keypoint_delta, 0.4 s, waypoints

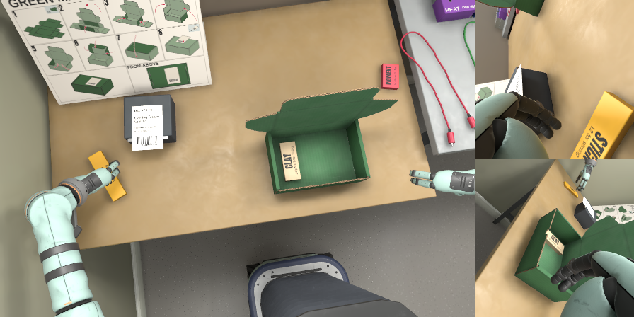R 418 815 113, 9 98 19, -98 5 20, 63, tips 13 1 104, 17 77 105, 3 77 105. L -339 934 147, -26 91 33, -84 -5 -54, 48, tips 12 -9 104, 18 -70 106, 3 -70 105. Base. Camera 1810, 0 98 20, 100 0 0

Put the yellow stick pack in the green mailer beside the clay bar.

R501500500503500499494499500t500500500m500500500 L501504501495498497502499502t500500500i500500500m500500500 B500501500
